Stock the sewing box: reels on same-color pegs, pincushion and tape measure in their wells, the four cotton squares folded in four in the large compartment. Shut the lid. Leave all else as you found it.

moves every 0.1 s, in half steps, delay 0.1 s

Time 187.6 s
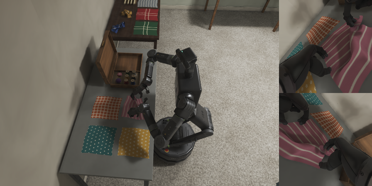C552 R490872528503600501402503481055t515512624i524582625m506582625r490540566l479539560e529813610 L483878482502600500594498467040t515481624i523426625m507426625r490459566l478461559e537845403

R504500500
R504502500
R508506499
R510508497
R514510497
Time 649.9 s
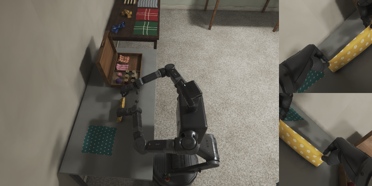C552 R459864526468595497406468490000t514536625i517550625m506545563r490543556l478542551e568814561 L455863474470595509591531474000t515462625i517450625m506455563r490457556l478458551e500822383

R536528497499500508500 L536528495503500508500
R536528497499500508500 L536530495503500508500e508520497
R536528497499500508500 L538528496503500508500
R538528496499500508500 L538528496503500508500
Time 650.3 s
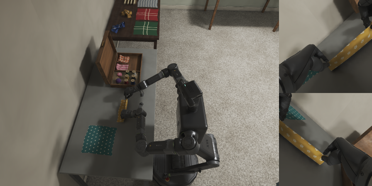C552 R465870525463593496408463491000t514536625i517550625m506545563r490543556l478542551e575815562 L462869473465593511589537474000t515462625i517450625m506455563r490457556l478458551e502827381

R540526494499500508500 L538526494501500508500
R540522496501500508500 L540524494501500508500
R540520496501500508500 L540522494503500508500
R540520496499500508500 L540522496503500508500
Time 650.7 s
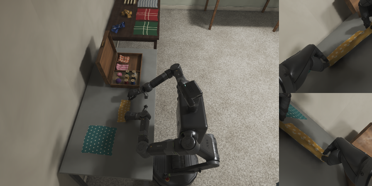C552 R473875525458590496410457491000t514536625i517550625m506545563r490543556l478542551e582816562 L470875472460591512587542474000t515462625i517450625m506455563r490457556l478458551e505832381

R542520496499500508500 L540520496503500510500e511518505
R540520496499500508500 L542520496503500508500
R536518495499500508500 L536516495503498508500
R530514495501500506500e533516493 L530512497503500506500
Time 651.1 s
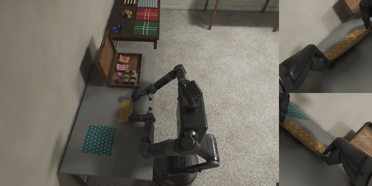C552 R481879524452588495413452491000t514536625i517550625m506545563r490543556l478542551e590819561 L477879472454588513585548476000t515462625i517450625m506455563r490457556l478458551e507836381

R522510498500500504500e524510494 L522508498500500504500
R512504499e516506496 L512506497500500502500
R506502499500500502500e508504497 L506502497
R502502498e502504498
